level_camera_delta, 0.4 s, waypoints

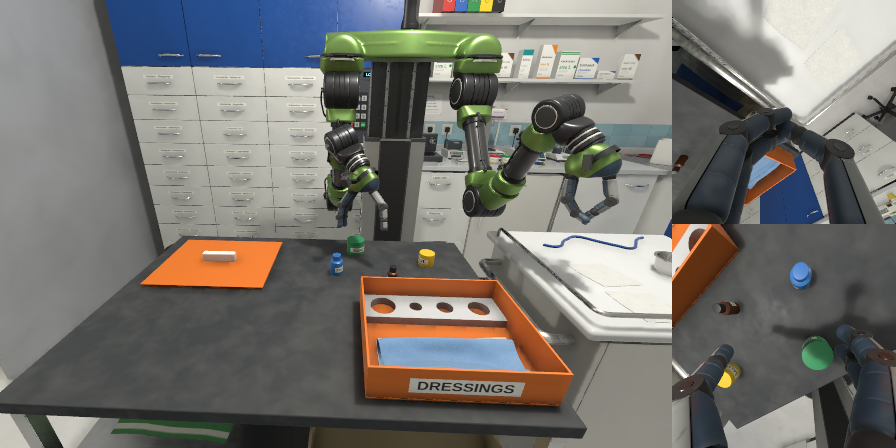R 75 321 755, 1 97 -26, -81 16 56, 114, tips 0 -66 145, 12 65 147, -12 65 147. L 536 236 600, 3 98 -22, 62 -19 -76, 0, tips 0 0 140, 12 0 144, -12 4 142. Base. Camera 1318, 0 39 92, 100 -1 0

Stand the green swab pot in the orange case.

R499524530533552499499t500499500m500500500 L500500500t500507503i500492503m500490504 B500500500
